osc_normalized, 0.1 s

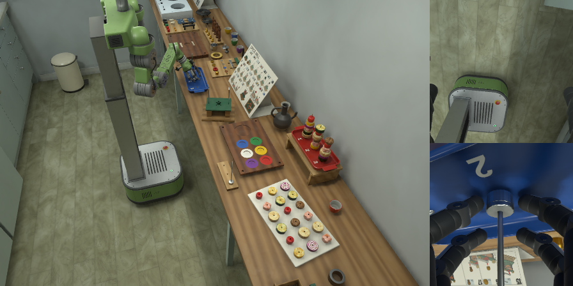R 431 112 884, 52 -23 -82, 41 91 0, 31, tips 19 -23 146, 18 24 147, -18 23 146, -18 -23 146. L 95 751 933, 0 0 -100, 100 10 0, 126, tips 18 74 147, 18 -74 147, -18 -74 147, -18 74 147. Base. Camera 4 -1731 2141, 20 67 -71, 96 -29 0

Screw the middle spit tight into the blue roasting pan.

[0.000, 0.015, 0.001, 0.002, 0.004, 0.336, 0.51, 0.000, 0.000, 0.000, 0.000, 0.000, 0.000, 0.000, 0.000, 0.000, 0.000, 0.000, 0.000, -0.003, -0.002, 0.002, 0.000, 0.000, 0.000, -1.00, 0.000, 0.000, 0.000, 0.000, 0.000, 0.000, 0.000, 0.000, 0.000, 0.000, 0.000, 0.000, 0.000, 0.000, 0.000]
